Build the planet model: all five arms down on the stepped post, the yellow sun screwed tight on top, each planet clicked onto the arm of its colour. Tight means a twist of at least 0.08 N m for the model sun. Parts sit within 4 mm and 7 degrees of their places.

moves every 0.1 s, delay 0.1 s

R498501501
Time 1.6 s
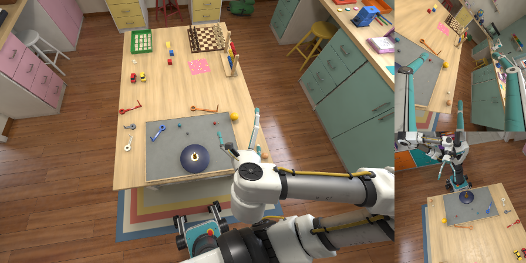C565 R544639316521550584595470494175t500404700i583548700m417548700e613580252

Rt500506500i495497500m505497500
Rt500512500i490494500m510494500
Rt500511500i490494500m510494500
Rt500511500i491495500m509495500
Rt500511500i490495500m510495500
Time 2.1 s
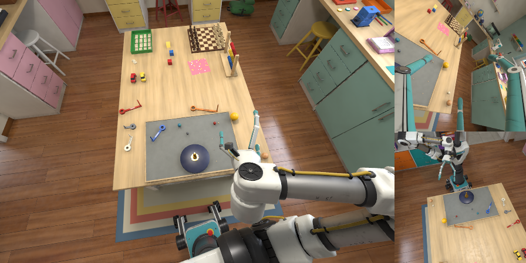C565 R544639316521550584595470494153t500417700i572541700m428541700e613580252

Rt500511500i491495500m509495500
Rt500511500i491495500m509495500
Rt500511500i491494500m509494500
Rt500511500i491494500m509494500
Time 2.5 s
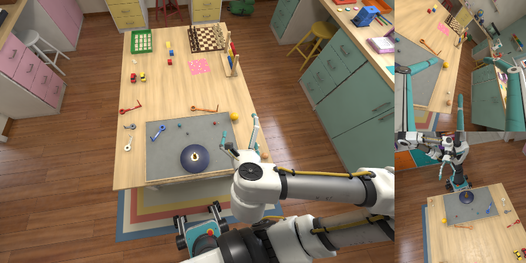C565 R544639316521550584595470494121t500434700i558534700m442534700e613580252

Rt500511500i490494500m510494500
Rt500511500i490495500m510495500
Rt500511500i490495500m510495500
Rt500512500i490494500m510494500
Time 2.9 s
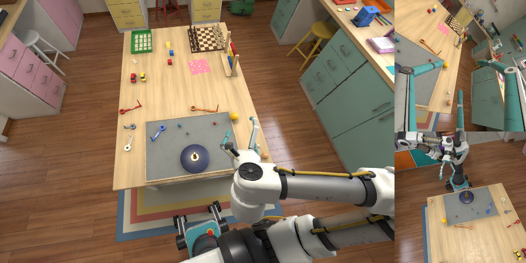C565 R544639316521550584595470494091t500449700i545526700m455526700e613580252

Rt500512500i490494500m510494500
Rt500512500i490494500m510494500
Rt500505500i490494500m510494500
Rt500505500i495497500m505497500
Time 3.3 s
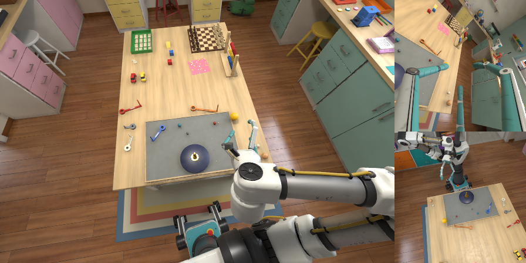C565 R544639316521550584595470494064t500463700i534520700m466520700e613580252

Ri498499499m502499499
Rt500508498i493496498m507496498
Rt500501500i499499500m501499500
hold
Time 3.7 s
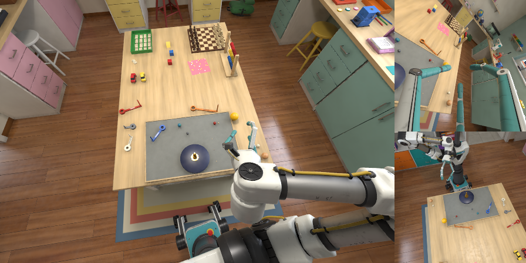C565 R544639316521550584595470494048t500470699i527515698m473515698e613580252

hold
Rt500499500
hold
R498502501
R497502501
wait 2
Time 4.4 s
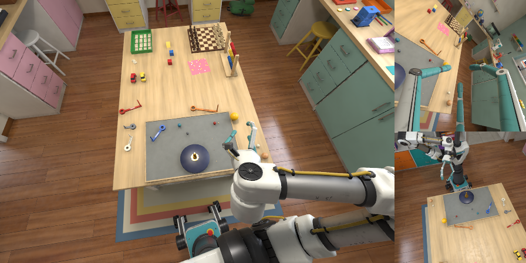C565 R544639316521550584595470494054t500467700i529516700m471516700e613580252

hold
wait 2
R500501502500501500500
R504500503499502502500
R508499504499504504500e516511493
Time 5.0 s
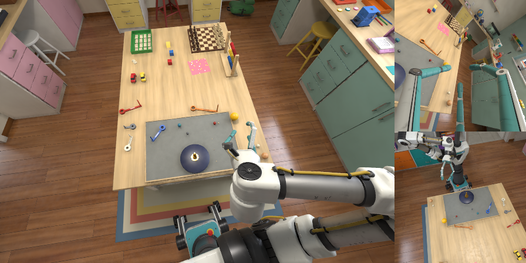C565 R544639316521550584595471493054t500467700i529516700m471516700e613580252

R512498505498505506500e520514490
R516498505498507508500e523517487
R520498506498508510500e527522487
R524498507497510512500e530526486
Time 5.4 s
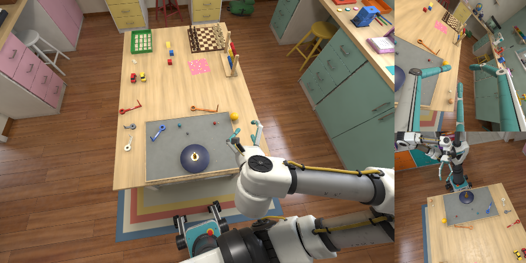C565 R550638317523554581597479487054t500467700i529516700m471516700e619584250

R527499508496511514500e533531486
R529501509495511515500e535536487
R530504509494511517500e536541488
R531507510493511519500e536547490
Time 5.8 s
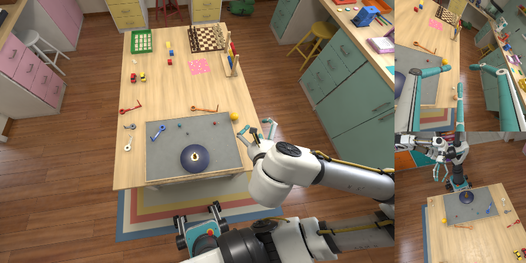C565 R561639320522563575597497474054t500467700i529516700m471516700e628594246

R530510510492511521500e536552492
R527514511491510522500e534557496
R523518513490509523500e532561501
R518523514488508524500e529565507
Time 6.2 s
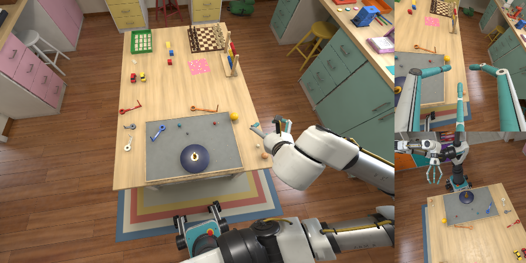C565 R569644322512575565591518463054t500467700i529516700m471516700e638609244

R511526515487506525500e524567513
R503529517486503524500e518569521
R493530518486500524500e512570527
R483531520485498523500e505568535
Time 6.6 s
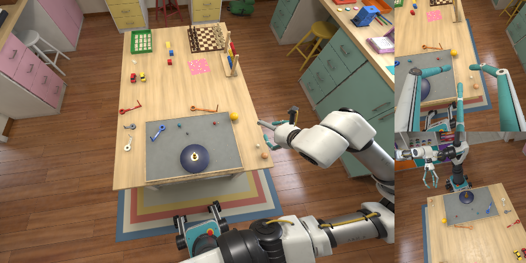C565 R570653326494584555583535457054t500467700i529516700m471516700e644629250

R473530520484496521500e497566545
R463529520484493519500e490559550
R453526521484491516500e483548552
R444522519485489514500e477535551
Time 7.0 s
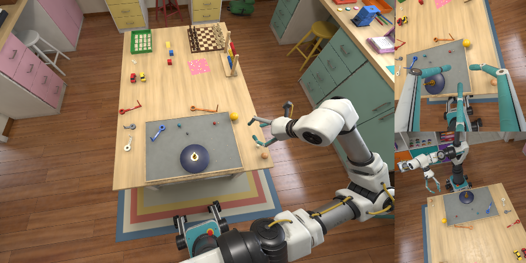C565 R560663330471588538577545454054t500467700i529516700m471516700e641651266

R436517518485486512500e472521551
R431516514485485509500e469510549
R431513510487485505500e466502547
R431510505489485502500e463495546
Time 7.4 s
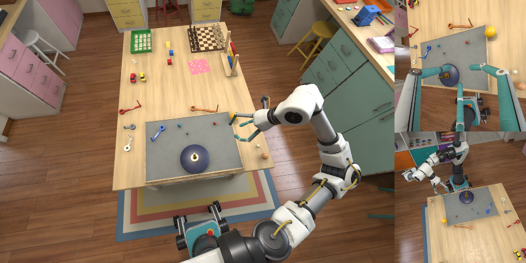C565 R535669334456589514579546460054t500467700i529516700m471516700e629657286

R431508503491484499500e459489545
R433506500492485496500e458482542
R436504497494486493500e454476540
R441503495495487491500e456471534
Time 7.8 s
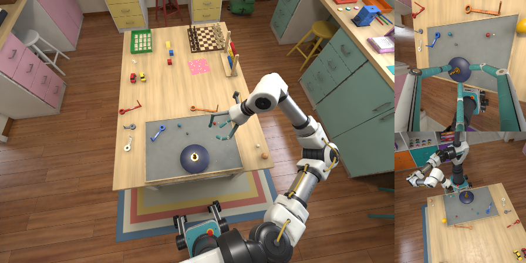C565 R517670333458591500586540468054t500467700i529516700m471516700e614652302

R447502494497489489500e456466529
R453502495499490488500e458462523
R459501495500492487500e460461518
R464501496501493487500e462460513
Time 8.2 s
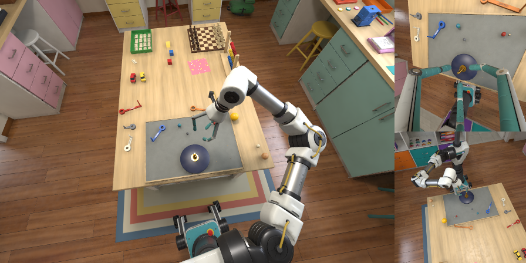C565 R502671330471595493594527478054t500467700i529516700m471516700e598640311

R470500498502495487500e466460508
R475500499503496487500e470462504
R480499500504498488500e473464501
R484499501504498489500e476467499
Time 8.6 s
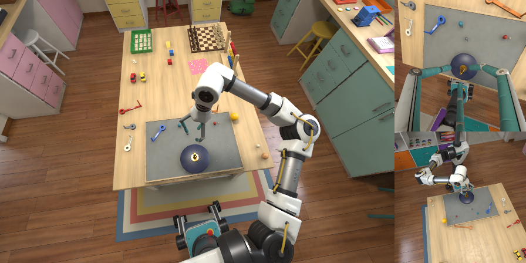C565 R495671329486599494598513484054t500467700i529516700m471516700e586628314

R487499503504499490500e480470497
R490499503504500491500e482475497
R492499503503500493500e486480497
R494499503503500494500e491484496
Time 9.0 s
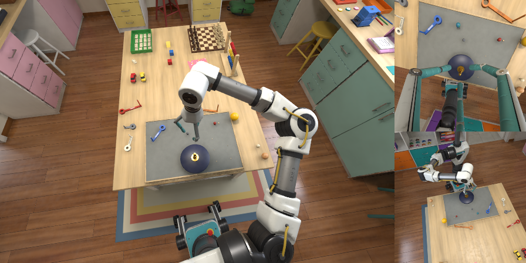C565 R492670330497600498599503485054t500467700i529516700m471516700e579619314

R496500502502500496500e494486497
R497500502
hold
hold
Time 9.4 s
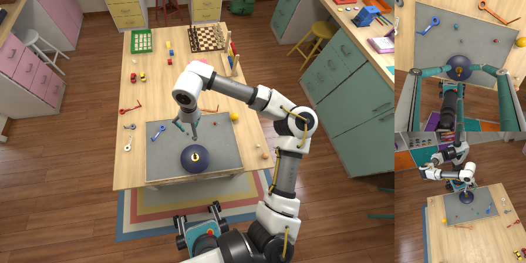C565 R492670331499600500599500485054t500467700i529516700m471516700e576616313

hold
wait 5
R499502501500500499500
B502504499
B505511498
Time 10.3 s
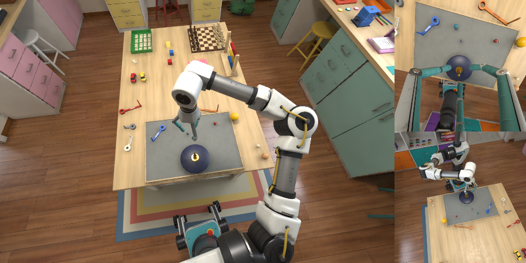C565 R491670331500600500599500485054t500467700i529516700m471516700e575615313

B507520496
B510527494
B513534493
B516540492
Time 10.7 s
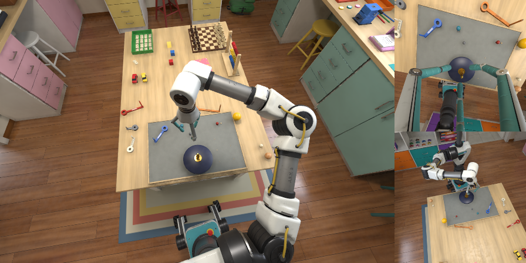C565 R490670330500600500599500485054t500467700i529516700m471516700e570615313

B519545491
B521550490
B522554488
B524558487
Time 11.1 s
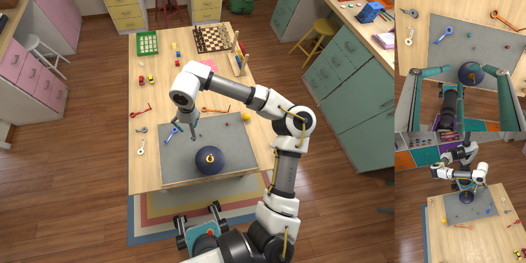C565 R490670330500600500599500485054t500467700i529516700m471516700e573615313

B525561487
B526564487
B526565487
B526565487
